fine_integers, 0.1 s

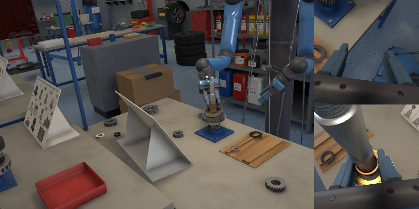R 640 1 165, 49 59 -64, 77 -64 0, 41. L 423 141 146, 23 -64 -73, -94 -34 0, 68. Base. Camera 1689 749 695, -63 -68 -37, -70 70 -11
63973,113,16497,-23222,-10815,-10787,4119,42303,14052,14637,21173,-14781,8368,6822,0,0,0

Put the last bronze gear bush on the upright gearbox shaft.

63950,25,15263,-23224,-10817,-10808,2900,42319,14024,14635,21173,-14779,8362,6822,2,-7,0
